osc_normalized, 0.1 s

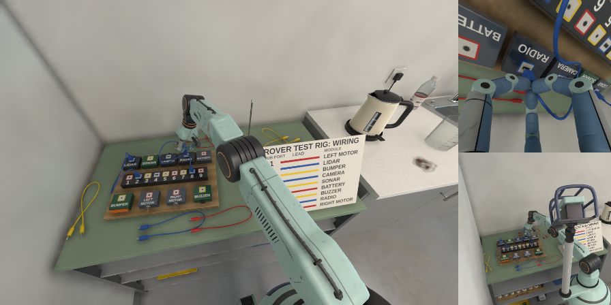R 675 303 946, 4 32 -95, 5 94 33, 5, tips 0 -15 138, 9 0 133, -8 -1 133. Base. Camera 49 196 1554, 67 -12 -73, -18 -98 0

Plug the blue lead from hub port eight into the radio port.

[-0.001, 0.001, -0.014, 0.000, 0.000, 0.000, 1.00, 0.000, 0.000, 0.000, 0.000, 0.000, 0.000, 0.000, 0.000, 0.000, 0.000, 0.000, 0.000]
